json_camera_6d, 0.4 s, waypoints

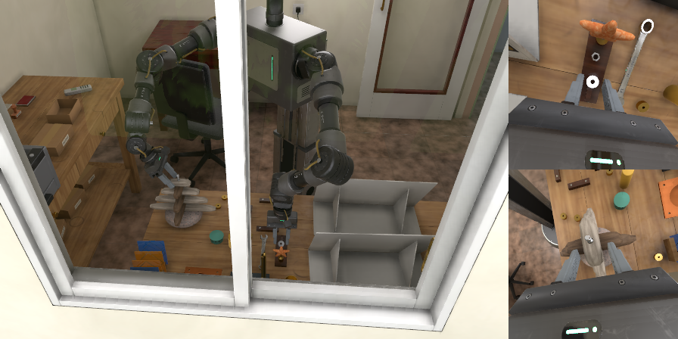R -315 40 1722, 54 67 51, -7 64 -77, 52. L 102 269 1694, -1 89 47, -100 -4 7, 35. Base. Camera 1323, -1 -77 -64
{"right": {"position": [-0.315, 0.040, 1.722], "rotation": [0.842, -0.378, -0.385, -0.067, 0.635, -0.769], "gripper": 0.052}, "left": {"position": [0.102, 0.269, 1.694], "rotation": [-0.079, 0.463, -0.883, -0.997, -0.043, 0.067], "gripper": 0.035}, "base": [0.000, 0.000, 0.000]}

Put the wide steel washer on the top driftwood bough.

{"right": {"position": [-0.315, 0.040, 1.722], "rotation": [0.842, -0.378, -0.385, -0.067, 0.635, -0.769], "gripper": 0.052}, "left": {"position": [0.103, 0.278, 1.698], "rotation": [-0.080, 0.463, -0.883, -0.997, -0.045, 0.067], "gripper": 0.035}, "base": [0.000, 0.000, 0.000]}
